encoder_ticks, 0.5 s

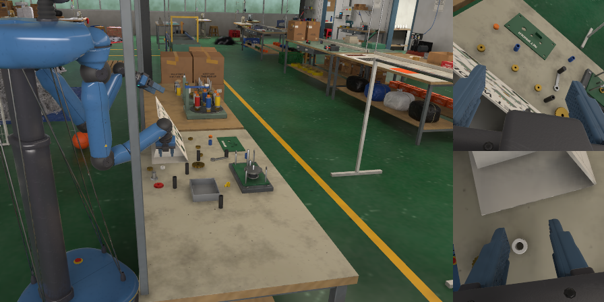R joints 9 -7 119 26 -91 131, 462 -177 883, 39 39 -84, 71 -70 0, 46. L joints -23 21 129 0 -93 17, 578 5 1160, 78 -33 -54, -22 -94 25, 94. Torso joints 686. Base. Camera -757 -1521 1621, 73 57 -37, 63 -78 3
2152,1968,3399,2348,1014,3537,46,1788,2285,3515,2048,995,2246,94,686,0,0,2048

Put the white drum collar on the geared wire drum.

2150,1971,3395,2346,1015,3539,46,1791,2286,3510,2051,997,2245,94,686,-33,-31,2110
